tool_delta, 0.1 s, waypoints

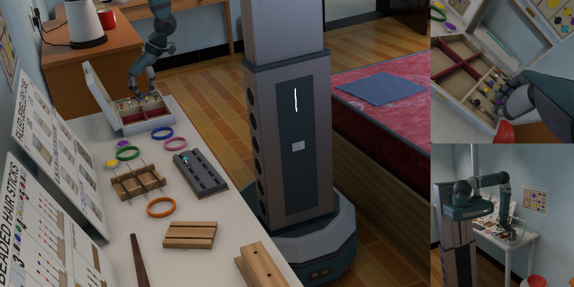R -317 570 1481, 0 100 0, -95 1 -31, 14, tips 15 33 124, 24 62 125, 6 61 125. Base. Camera 615, -7 47 88, 99 14 0

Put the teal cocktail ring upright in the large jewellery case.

R500500500500500500499t500500500i500500500m500499500 B500500500
